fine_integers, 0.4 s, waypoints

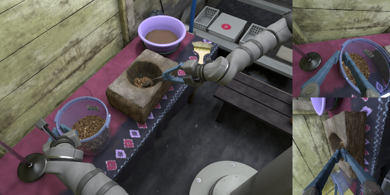R 561 -124 151, 82 0 -57, -57 1 -82, 0. L 763 298 159, 70 -35 -61, -45 -89 0, 9. Camera 306 434 850, 31 -49 -81, -85 -52 -2
56116,-12370,15101,-16332,16521,-8537,41,76284,29763,15930,25822,-6060,12603,867

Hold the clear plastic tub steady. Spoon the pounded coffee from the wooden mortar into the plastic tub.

56983,-11473,14641,-15126,15324,-9712,0,76280,29766,15957,25839,-6162,12624,0
